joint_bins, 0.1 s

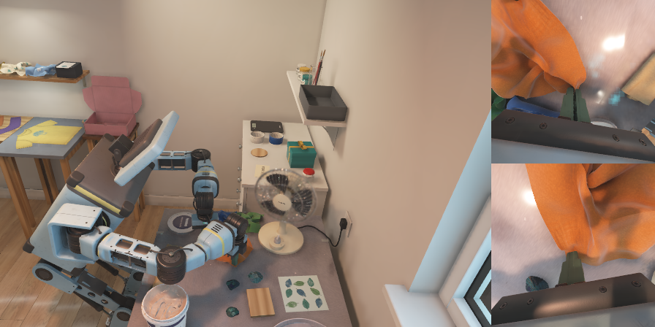R joints 121 19 -87 73 -95 90 -97, 616 -102 14, 1 0 -100, 49 87 0, 0. L joints 126 14 -91 99 -90 90 6, 477 3 39, 0 1 -100, -98 -20 0, 2. Torso joints 266. Base. Camera 631 -1145 1129, 0 86 -52, 100 3 6

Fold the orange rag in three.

129 128 128 128 128 129 128 0 128 128 128 128 128 128 128 8 128 128 128 128
